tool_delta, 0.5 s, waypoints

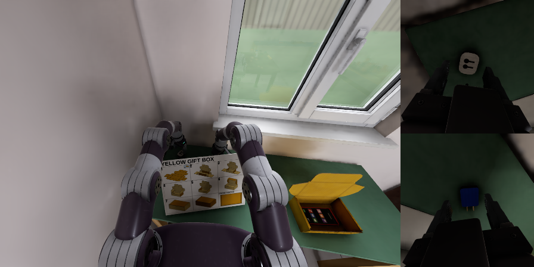R 116 727 527, -2 100 6, 71 -3 70, 66. L -138 724 594, 3 100 6, 84 1 -55, 68. Base. Camera 1519, 0 69 72, 100 0 0

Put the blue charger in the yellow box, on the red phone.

R496504536503500513500 L496505537498499500500 B500500500
